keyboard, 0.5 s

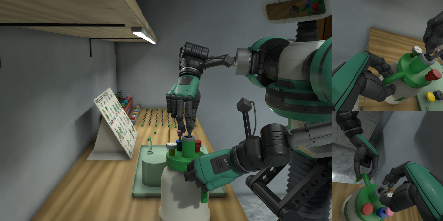R 62 200 769, 3 100 -7, -40 -5 -92, 22, tips 15 30 124, 24 66 125, 6 67 126, -10 40 66, -21 40 59. L 93 294 691, -5 58 81, 97 -17 18, 21, tips 15 -29 124, 24 -65 126, 6 -65 126, -10 -40 66, -22 -39 59. Base. Camera 474, 0 20 98, 100 -1 0

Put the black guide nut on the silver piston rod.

R> r28 w1 x2 index 0 -2 0 middle 0 -4 0 little 0 -1 0 L> x1
